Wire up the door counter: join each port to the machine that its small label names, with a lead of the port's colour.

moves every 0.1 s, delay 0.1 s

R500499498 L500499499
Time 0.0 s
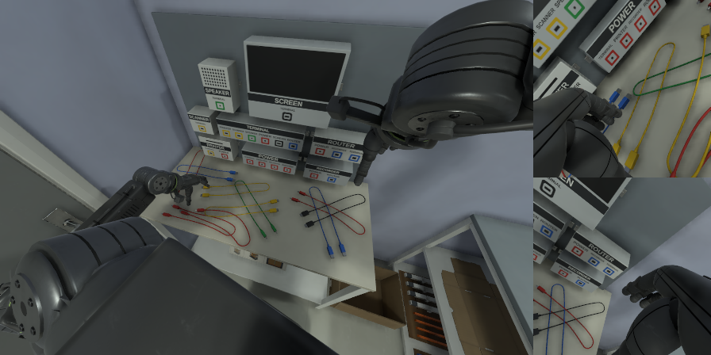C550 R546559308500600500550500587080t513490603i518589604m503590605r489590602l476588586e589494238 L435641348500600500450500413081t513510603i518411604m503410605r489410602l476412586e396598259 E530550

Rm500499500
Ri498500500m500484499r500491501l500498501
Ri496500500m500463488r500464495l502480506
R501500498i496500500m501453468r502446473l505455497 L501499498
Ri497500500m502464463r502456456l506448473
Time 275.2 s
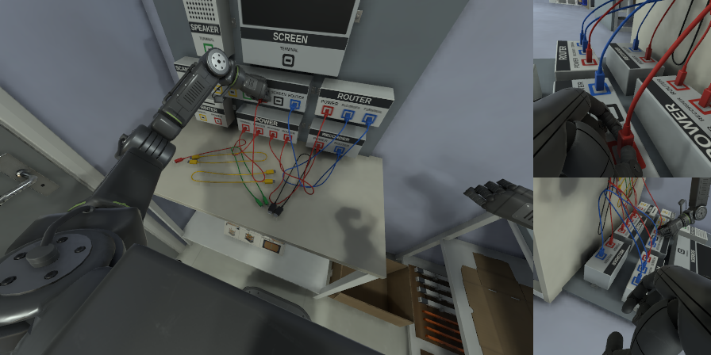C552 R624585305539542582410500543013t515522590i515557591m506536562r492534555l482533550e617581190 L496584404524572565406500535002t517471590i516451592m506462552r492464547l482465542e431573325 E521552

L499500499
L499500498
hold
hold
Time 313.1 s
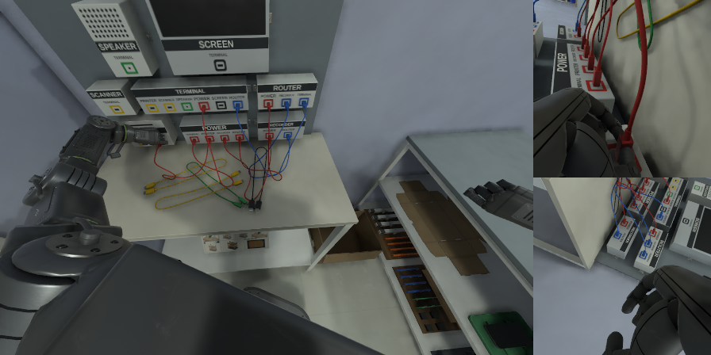C552 R624586305539542582410500543013t515522590i515557591m506536562r492534555l482533550e617581190 L389626393494579561400500491002t515472590i516452592m506462552r492464547l481465543e398578301 E521552

hold
hold
hold
hold
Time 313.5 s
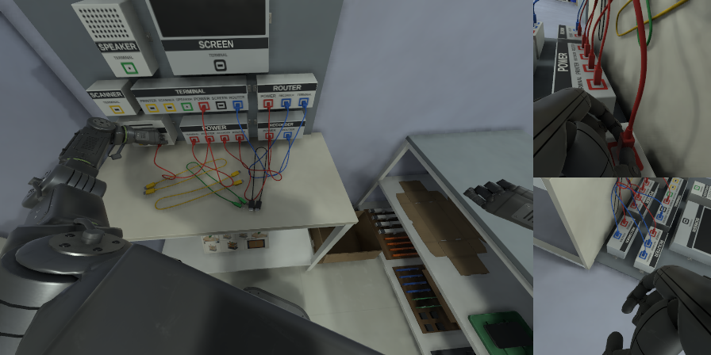C552 R624586305539542582410500543013t515522590i515557591m506536562r492534555l482533550e617581190 L389626393494577564400500491002t516472590i516452592m506462552r492464547l482465543e398579300 E521552

hold
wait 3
L500500505502500500500
L500500506504500500500
L500500506504499500500
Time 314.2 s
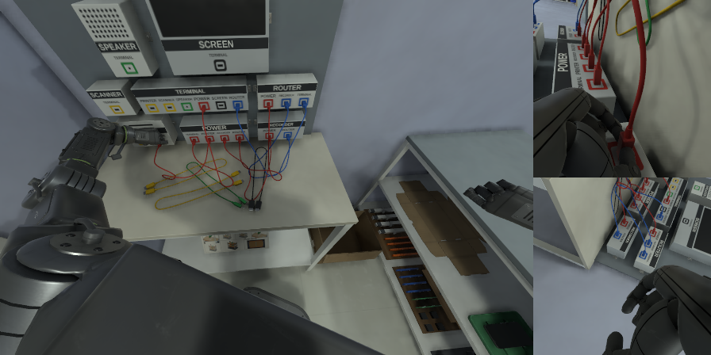C552 R624586305539542582410500543013t515522590i515557591m506536562r492534555l482533550e617581190 L389626393494576565400500492002t516472590i516452592m506462552r492464547l482465542e397579300 E521552

L500499506502499500500
hold
hold
hold
L500499502
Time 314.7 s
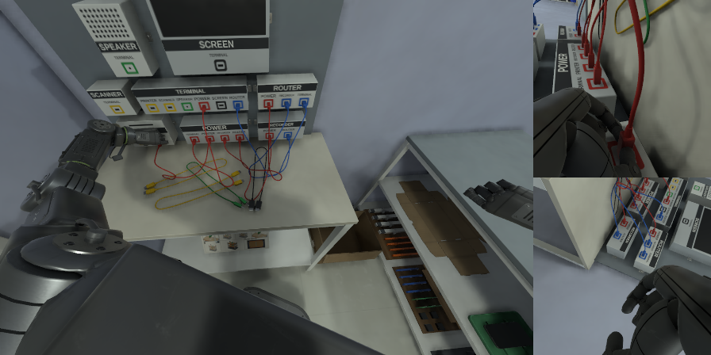C552 R624586305539542582410500543013t515522590i515557591m506536562r492534555l482533550e618581191 L390626394494574567400500491002t516472590i516452592m506462552r492464547l482465543e397580299 E521552

L500499500
L500498498
L501498498
hold
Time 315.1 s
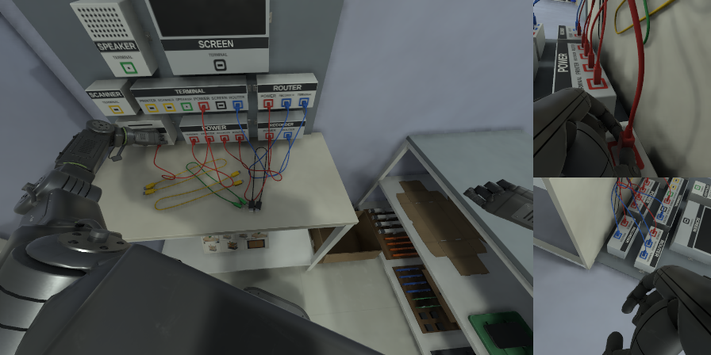C552 R624586305539542582410500543013t515522590i515557591m506536562r492534555l482533550e618581189 L389626393494574567400500491002t516472590i516452592m506462552r492464547l481465543e396579296 E521552

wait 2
Lt501486492i503514491
Lt500500499i500501500
Lt500501500i500499500
Lt500502500i500498500
Lt500502500i500497500
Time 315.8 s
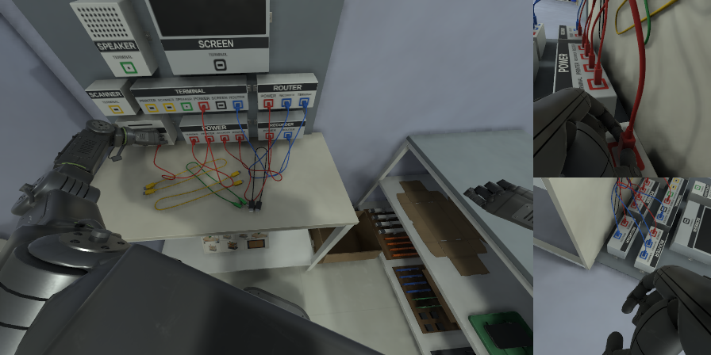C552 R624586305539542582410500543013t515522590i515557591m506536562r492534555l482533550e618581189 L390625392494574567400500491004t516473590i515451593m506462552r492464547l481465543e395579296 E521552

Lt500502500i500497500
Lt499508500i499492500m500501504r500502502l500500501
Lt499506500i499493499m500501505r500501502l501502505
Lt499503500m500500505r500502505l501501505
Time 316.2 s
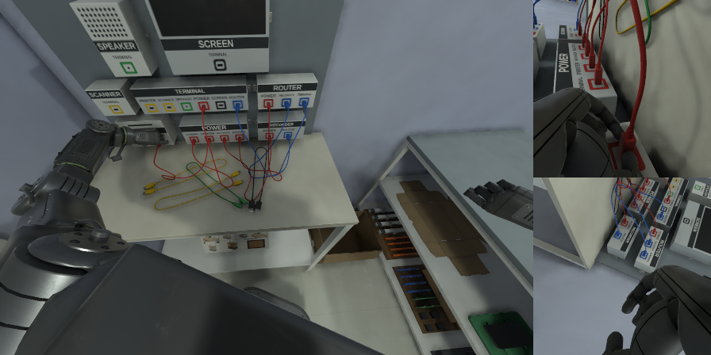C552 R624586305539542582410500543013t515522590i515557591m506536562r492534555l482533550e617581189 L390625392494574567400500491012t515479591i515445593m506462554r492465548l481465543e395579296 E521552

Lm500500505r500500504l501501504
Lm500501504r500501503l500500504
Lm500501504l500500505
L500495496r500500502l500500505e494494495
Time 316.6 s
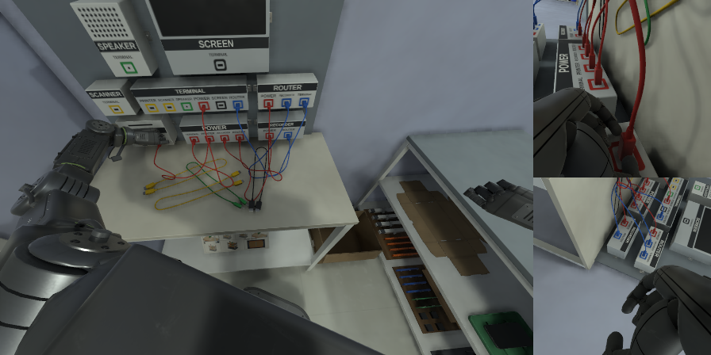C552 R624586305539542582410500543013t515522590i515557591m506536562r492534555l482533550e618581189 L390625392494574567400500491015t515480591i514442592m506463560r492466553l482467549e395579296 E521552

L500488492r500500502l500500505
L500482484
L501479474r500500501l501500500
L504481469500499500500l500499498e472475463
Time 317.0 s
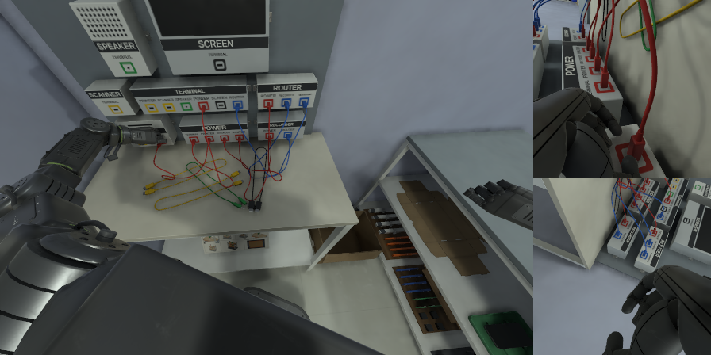C552 R624586305539542582410500543013t515522590i515557591m506536562r492534555l482533550e617581189 L389622389494574567400500490014t515480591i514442592m506463562r492466555l482467554e391576292 E521552

L508485469500497499500l500499497e477482462
L511490471499495499500e485498462
L510492471499493500500l500500499
L509494469499489500500l500501499
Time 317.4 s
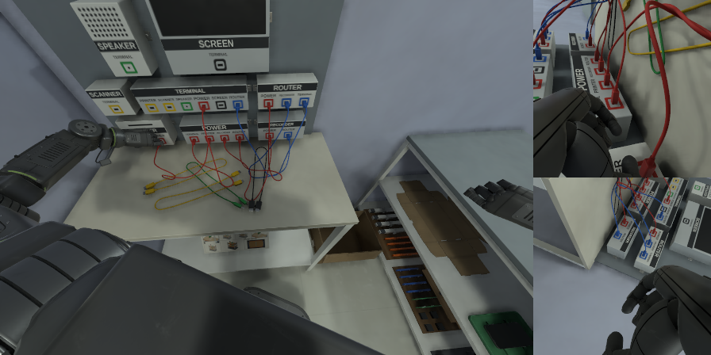C552 R624586305539542582410500543013t515522590i515557591m506536562r492534555l482533550e618581189 L392617379491575566401500486014t515480591i514442592m506463562r492466555l482466551e383570279 E521552

L512497465499482500500e492511452
L517500462499476499500e495513449
L521501460499473499500e500517451
L522500463499474499500e506523457
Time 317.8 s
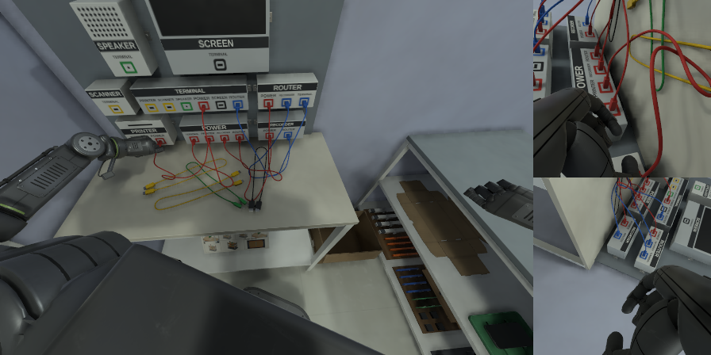C552 R624585305539542582410500543013t515522590i515557591m506536562r492534555l482533550e618581189 L396616367476576561407500464014t515480591i514442592m506463562r492466555l482467550e380574263 E521552

L519500470499478499500e509526466
L513500478500483499500
L507501488
L502500495500496500500
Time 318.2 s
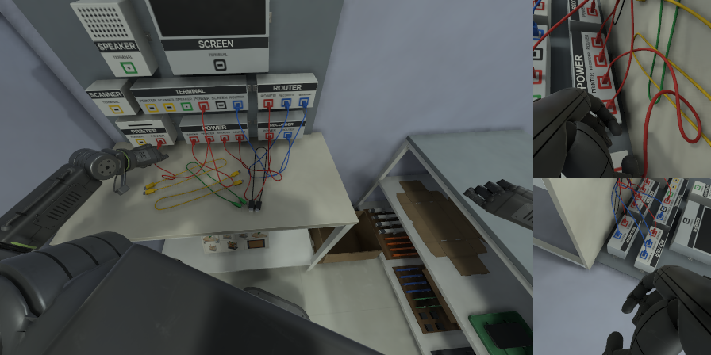C552 R624586305539542582410500543013t515522590i515557591m506536562r492534555l482533550e617581190 L402617357463576553419500442014t515480591i514442592m506463562r492466555l482467550e383582250 E521552

hold
hold
hold
R500498499 L500499499
R500494499e500495500 L500494499e500494500
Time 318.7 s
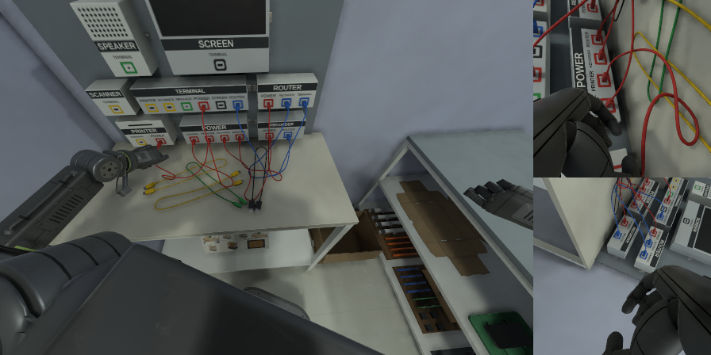C552 R624586305539542582410500543013t515522590i515557591m506536562r492534555l482533550e618581190 L402617356462576552420500441014t515480591i514442592m506463562r492466555l482467550e383583249 E521552

R500486499e500487500 L500487499e500486500
R500478499e500479500 L500478499e500478500
R500471499e501474500 L500471499e500474500
R500468499e501472501 L500468499e500473501
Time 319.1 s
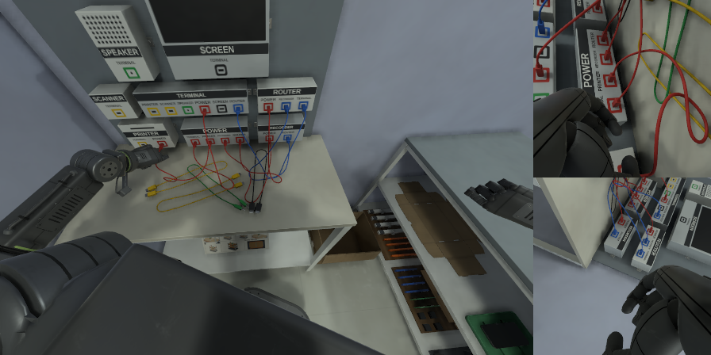C552 R624585305539542582410500543013t515522590i515557591m506536562r492534555l482533550e618582190 L402616356462576552420500441014t515480591i514442592m506463562r492466555l482467550e383584249 E521552

R499469499e501472500 L500469499e500473501
R499472499e500473500 L500473499e500474500
R500473499e500474500 L500473500e500474500
R500473499e500474500 L499473499e500474500
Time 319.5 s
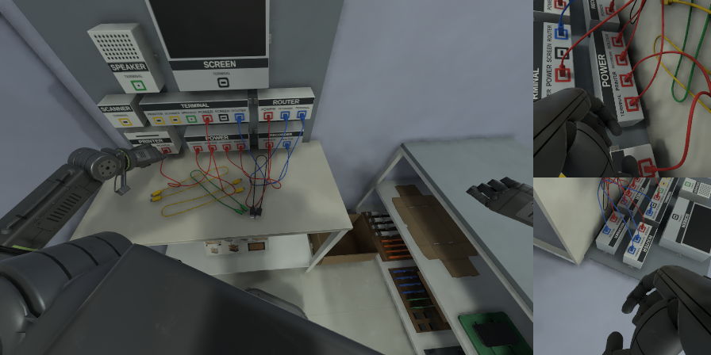C552 R624584305539542582410500543013t515522590i515557591m506536562r492534555l482533550e618582190 L403615356462576552419500441014t515480591i514442592m506463562r492466555l482467550e383584249 E521552

R500475499e500475500 L499475499e500474500
R500476499e500475500 L500476499e500475500
R500476499e500475500 L500475499e500475500
R500478499e499476500 L500477499e500476500
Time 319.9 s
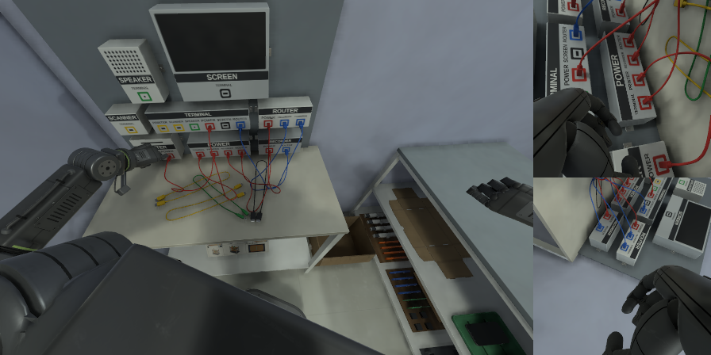C552 R624584305539542582410500543013t515522590i515557591m506536562r492534555l482533550e618582190 L402615356462576552420500441014t515480591i514442592m506463562r492466555l482467550e383584249 E521552

R500483499e498480499 L500483499e501478500
hold
hold
hold
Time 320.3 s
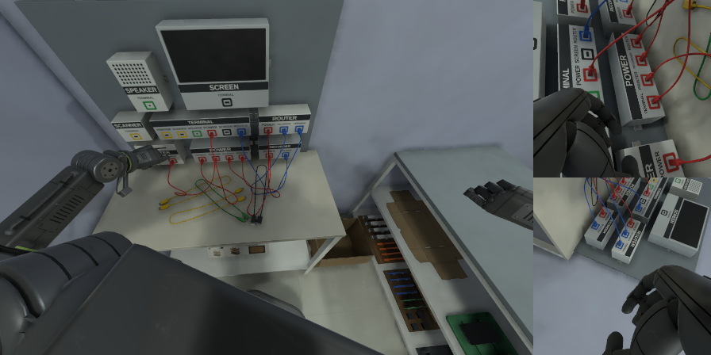C552 R624586305539542582410500543013t515522590i515557591m506536562r492534555l482533550e617582190 L402617356462576552420500441014t515480591i514442592m506463562r492466555l482467550e383584249 E521552

hold
hold
B499502498
R499499499 B496512489
B492526476
